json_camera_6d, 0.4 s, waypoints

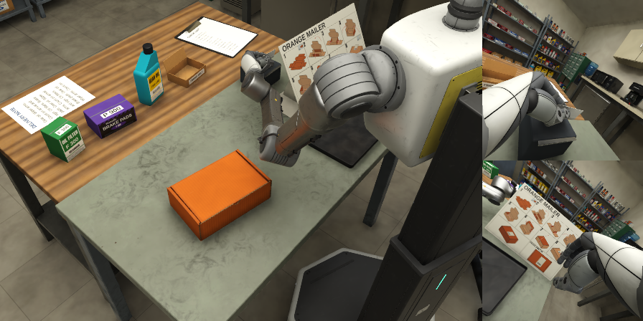R 583 -402 1528, -16 58 80, -78 -57 26, 30, tips 15 28 134, 25 74 136, 6 74 135, -11 74 131. L 90 -387 1674, 58 -32 75, 73 61 -30, 0, tips 17 -43 134, 18 -53 135, 7 -47 71, -11 -45 62. Base. Camera 1087, -1 -69 -73
{"right": {"position": [0.583, -0.402, 1.528], "rotation": [-0.607, 0.584, -0.539, -0.779, -0.571, 0.258], "gripper": 0.030, "thumb": [0.015, 0.028, 0.134], "index": [0.025, 0.074, 0.136], "middle": [0.006, 0.074, 0.135], "ring": [-0.011, 0.074, 0.131]}, "left": {"position": [0.090, -0.387, 1.674], "rotation": [0.366, -0.722, -0.587, 0.729, 0.614, -0.302], "gripper": 0.000, "thumb": [0.017, -0.043, 0.134], "index": [0.018, -0.053, 0.135], "middle": [0.007, -0.047, 0.071], "ring": [-0.011, -0.045, 0.062]}, "base": [0.000, 0.000, 0.000]}

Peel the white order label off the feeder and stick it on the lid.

{"right": {"position": [0.583, -0.402, 1.529], "rotation": [-0.607, 0.585, -0.538, -0.779, -0.571, 0.257], "gripper": 0.030, "thumb": [0.014, 0.028, 0.135], "index": [0.025, 0.073, 0.136], "middle": [0.007, 0.075, 0.135], "ring": [-0.011, 0.074, 0.131]}, "left": {"position": [0.075, -0.417, 1.661], "rotation": [0.323, -0.742, -0.588, 0.736, 0.587, -0.336], "gripper": 0.000, "thumb": [0.021, -0.072, 0.120], "index": [0.024, -0.025, 0.119], "middle": [0.007, -0.049, 0.068], "ring": [-0.011, -0.047, 0.060]}, "base": [0.000, -0.001, -0.001]}
